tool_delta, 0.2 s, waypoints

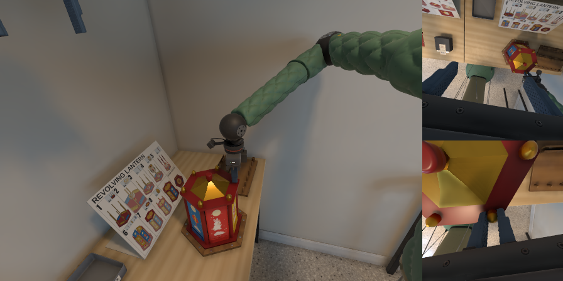R 45 479 572, 0 100 0, 17 0 99, 17. L -266 -36 361, 0 100 0, 39 0 92, 110. Base. Camera 710, -5 48 88, 100 9 0

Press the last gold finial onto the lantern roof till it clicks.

R499500510500500500483 L500500500500500500500 B500500500
